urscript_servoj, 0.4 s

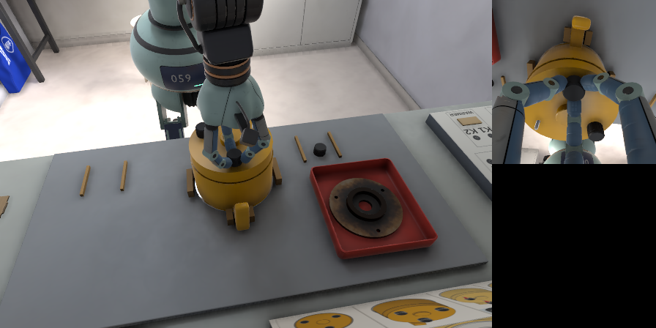R joints -9 31 91 -2 50 122, 524 82 145, 1 0 -100, -37 -93 0, 20, tips 0 -18 146, 15 9 146, -16 10 145. Torso joints 273. Base. Camera 881 52 518, -66 9 -74, 16 99 -2
servoj([-0.1526, 0.5355, 1.5864, -0.0280, 0.8720, 2.1217])
rq_move(220)
set_thumb([0.000, -0.018, 0.146])
set_index([0.015, 0.009, 0.146])
set_middle([-0.016, 0.010, 0.145])
set_torso([0.273])
set_base([0.000, 0.000, 0.0000])

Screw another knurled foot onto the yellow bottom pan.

servoj([-0.1523, 0.5368, 1.5874, -0.0287, 0.8694, 2.8921])
rq_move(246)
set_thumb([0.000, -0.008, 0.141])
set_index([0.003, 0.002, 0.140])
set_middle([-0.005, 0.002, 0.140])
set_base([0.000, 0.000, 0.0001])
